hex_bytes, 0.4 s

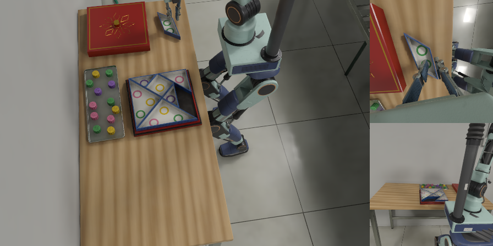R -63 1308 1303, -1 100 0, 95 1 31, 22. Base. Camera 1378, -1 88 48, 100 1 0

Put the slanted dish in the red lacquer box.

800800800800800800D727F8763800
